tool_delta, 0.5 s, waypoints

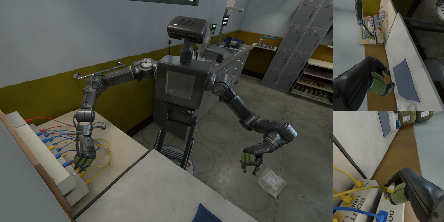R -312 597 360, -41 74 -53, 77 -3 -64, 1, tips 10 35 124, 21 57 127, 7 45 63, -10 43 55, -22 42 51. L 408 557 365, -16 73 -67, 97 -1 -24, 12, tips 16 -28 125, 15 -66 126, 6 -44 74, -10 -41 66, -21 -39 59. Base. Camera 763, 5 59 80, 100 -9 0

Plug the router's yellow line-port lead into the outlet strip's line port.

R495500506500500500499t509518494i499482493m500500500r499499500l500500500 L500500500500500500499t500500500i500500500m500500500r500500500l499500499
